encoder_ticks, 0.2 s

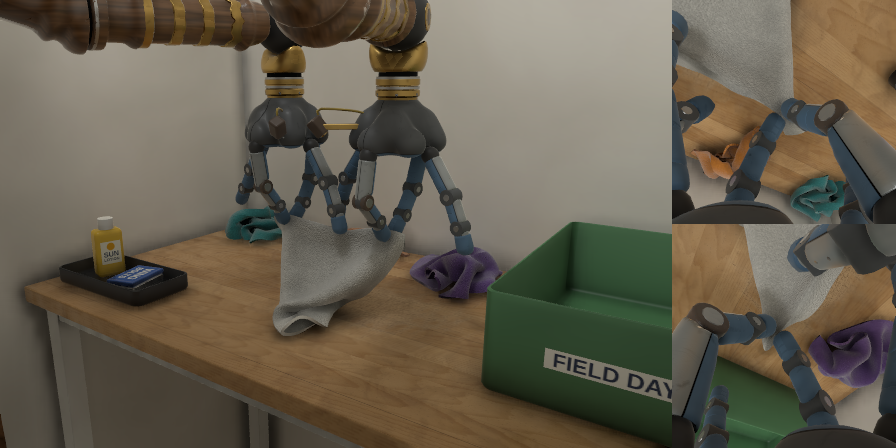R joints 19 -1 -30 92 0 -90 26, 530 -149 137, 2 1 -100, 97 -25 2, 3, tips 0 -24 177, 116 0 177, 0 -2 176, -116 0 177. L joints -57 5 36 87 -3 -90 7, 531 39 137, 1 0 -100, -97 25 -1, 2, tips 0 10 180, 116 0 177, 0 -12 180, -129 0 171. Torso joints 722. Base. Camera -181 -481 339, 83 50 -25, 52 -86 0
2263,2039,1704,3095,2043,1024,2341,3,0,-24,177,116,0,177,0,-2,176,-116,0,177,1401,2105,2453,3033,2013,1026,2125,2,0,10,180,116,0,177,0,-12,180,-129,0,171,722,0,0,2048

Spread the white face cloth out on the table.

2260,2041,1704,3122,2041,996,2345,0,0,-22,176,115,0,177,0,-6,174,-116,0,177,1404,2103,2450,3064,2014,1001,2123,0,0,1,175,116,0,177,0,2,173,-130,0,171,722,0,0,2048
